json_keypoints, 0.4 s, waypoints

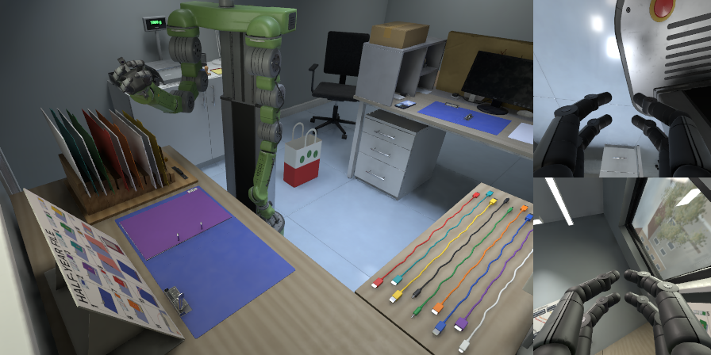R 599 63 1311, 62 60 50, 78 -49 -38, 5, tips 18 -10 147, 18 11 147, -18 11 146, -18 -11 146. L 42 226 405, -33 11 -94, -26 -97 -2, 29, tips 18 23 146, 18 -22 147, -18 -22 147, -18 22 147. Base. Camera 1228 860 1576, -73 -41 -55, -49 87 1
{"right": {"points": [524.5, -9.9, 1250.9, 589.3, 68.8, 1315.4, 608.9, 56.5, 1305.8], "thumb": [18.3, -10.5, 146.9], "index": [18.4, 10.6, 146.6], "middle": [-18.4, 10.8, 146.3], "ring": [-18.4, -10.7, 146.5]}, "left": {"points": [82.5, 212.9, 516.9, 36.1, 201.8, 404.1, 48.7, 249.4, 404.9], "thumb": [18.4, 22.8, 146.4], "index": [18.4, -22.4, 146.7], "middle": [-18.4, -22.4, 146.7], "ring": [-18.4, 22.4, 146.7]}, "base": [0.0, 0.0, 0.000]}

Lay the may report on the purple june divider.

{"right": {"points": [505.7, -168.0, 1240.5, 553.1, -60.4, 1267.5, 575.1, -71.9, 1263.0], "thumb": [18.3, -10.5, 147.0], "index": [18.4, 11.1, 146.8], "middle": [-18.4, 11.2, 146.4], "ring": [-18.4, -11.2, 146.5]}, "left": {"points": [82.5, 213.0, 516.8, 36.1, 201.9, 404.0, 48.7, 249.6, 404.9], "thumb": [18.4, 22.5, 147.0], "index": [18.4, -23.3, 147.1], "middle": [-18.4, -23.3, 147.1], "ring": [-18.4, 23.3, 147.1]}}
